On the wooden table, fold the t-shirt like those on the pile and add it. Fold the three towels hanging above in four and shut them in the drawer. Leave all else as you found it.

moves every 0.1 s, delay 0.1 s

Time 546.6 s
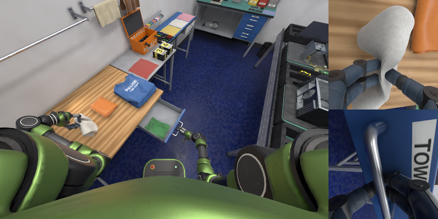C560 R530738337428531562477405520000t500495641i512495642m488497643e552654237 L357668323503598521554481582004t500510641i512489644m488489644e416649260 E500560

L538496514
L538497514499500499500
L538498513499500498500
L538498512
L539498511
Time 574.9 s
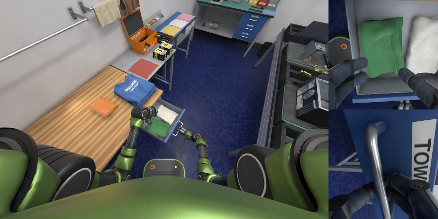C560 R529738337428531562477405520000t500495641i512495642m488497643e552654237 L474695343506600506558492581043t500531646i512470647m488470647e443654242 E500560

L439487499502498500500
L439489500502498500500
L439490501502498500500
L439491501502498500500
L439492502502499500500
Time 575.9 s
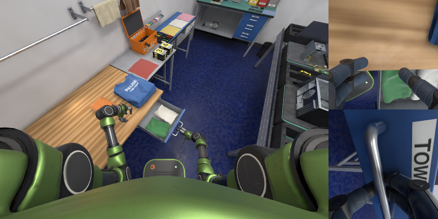C560 R529738337428531562477405520000t500495641i512495642m488497643e552654237 L426688345507599512554486583043t500531646i512470647m488470647e444655245 E500560

L439500511
L439500512501499500500
L440501512
L440501513501499500500
L440502513
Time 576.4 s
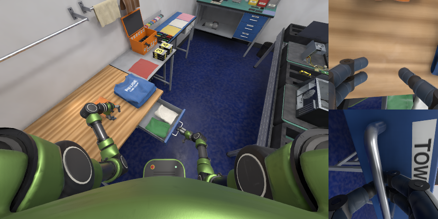C560 R529738337428531562477405520000t500495641i512495642m488497643e552654237 L403688349508599513553485583043t500531646i512470647m488470647e436654257 E500560

L440502515501500500500
L441503516501499499500
L442503517
L443504520501499500500
L444505522
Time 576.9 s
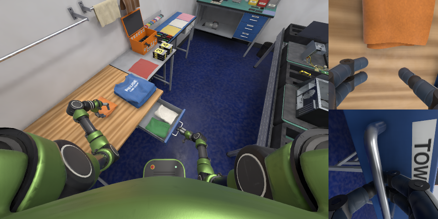C560 R529738337428531562477405520000t500495641i512495642m488497643e552654237 L380690355509599514552483584043t500531646i512470647m488470647e423649269 E500560

L445507524
L447509524500500501500
L455510521499500501500
L465510517
L479507510
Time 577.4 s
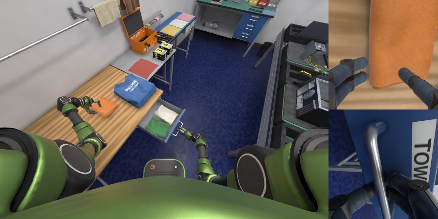C560 R530738337428531562477405520000t500495641i512495642m488497643e552654237 L359693364509599514552483584043t500531646i512470647m488470647e407639281 E500560

hold
hold
hold
hold
hold
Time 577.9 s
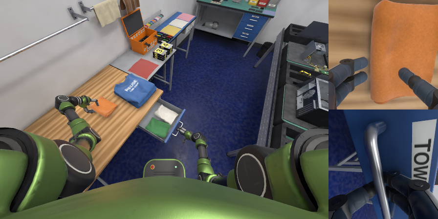C560 R530738337428531562477405520000t500495641i512495642m488497643e552654237 L353695367509599513552484584043t500531646i512470647m488470647e402635285 E500560

hold
hold
L502498500
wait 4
L501502499
L501506499t500501500
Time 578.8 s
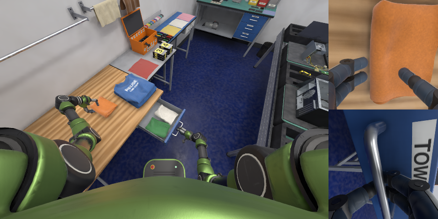C560 R530738337428531562477405520000t500495641i512495642m488497643e552654237 L354695367509599513552484584043t500531646i512470647m488470647e402635285 E500560

L501512499500499500500
L501517499
L501520499
L502521499i500499500m500499500
L502518500500499501500
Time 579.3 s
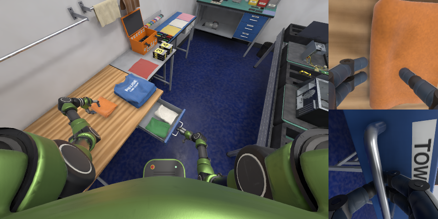C560 R530738337428531562477405520000t500495641i512495642m488497643e552654237 L354701367509599513551484584044t500531646i512470647m488470647e402634286 E500560

L502515499
L501512499
L501510499
L501507499
L501504499t500499500i500501500m500501500
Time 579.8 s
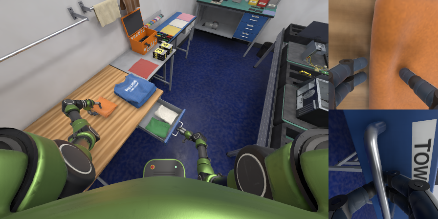C560 R530738337428531562477405520000t500495641i512495642m488497643e552654237 L354707367508599513551485585045t500531646i512469647m488469647e401634287 E500560

L501502500t500495499i500504499m500504499
L502500501t500497500i500504500m500504500
L502500501t500492498i500506499m500506499
L503500501t500481494i500514496m500514496
L503500501t500470487i500523492m500523492
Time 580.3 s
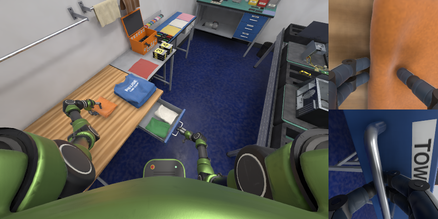C560 R530738337428531562477405520000t500495641i512495642m488497643e552654237 L354708368508599513551484585035t500526645i512475646m488474646e401633287 E500560

L503500502t500470485i500525490m500524491
L503500502t500481492i500517495m500517495
L503500502t500489497i500510498m500509499
L503500502t500491498i500508498m500507499
Lt500492498i500508498m500507499
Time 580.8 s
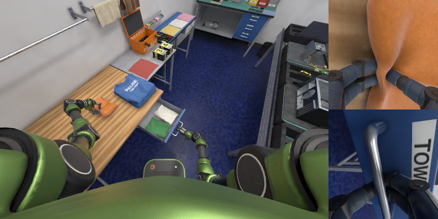C560 R530738337428531562477405520000t500495641i512495642m488497643e552654237 L355708369508599513551485585006t500510640i512487643m488487643e401633288 E500560

L503501502t500492498i500508498
L503501502t500490496i500511497m500509497
L503502502t500483492i500516494m500515494
L503502502t500480489i500519492m500518493
L503502502t500477487i500521490m500520491
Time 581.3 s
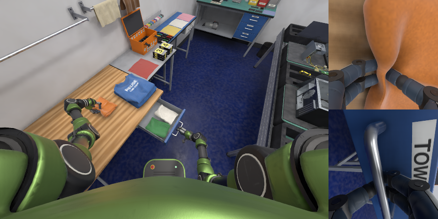C560 R530738337428531562477405520000t500495641i512495642m488497643e552654237 L355708370508599513551485585005t500510641i512487644m488488644e401632289 E500560

L504502502i500522490m500520491
L504502502t500477486
Lm500520491
L503502501
hold
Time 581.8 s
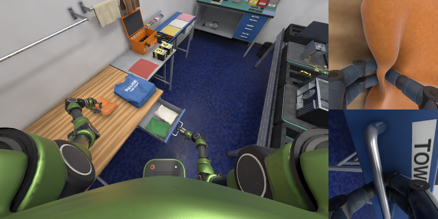C560 R529738337428531562477405520000t500495641i512495642m488497643e552654237 L356708371508599513551485585004t500509641i512488644m488488644e401632290 E500560

hold
hold
L503503499
hold
hold
L502502499
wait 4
L503497500
L503490501
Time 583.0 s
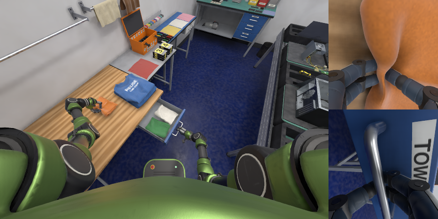C560 R529738338428531562477405520000t500495641i512495642m488497643e552654238 L356708372508599513551485585004t500509641i512488644m488488644e401632290 E500560

L504481503
L505472504
L507465506
L509463508
L510463509
